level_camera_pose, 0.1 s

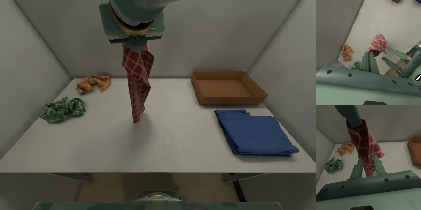R -65 108 333, -19 59 79, 97 0 24, 32. L -83 22 386, 0 94 34, 33 32 -89, 2. Base. Head 0 49. Camera 553, 0 75 66, 100 0 0
R484527333481559579597500524032 L479506347500594534533532411002 B500500500 E500500

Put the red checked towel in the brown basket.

R483529336480558579597500525032 L479505346500594534533532411005
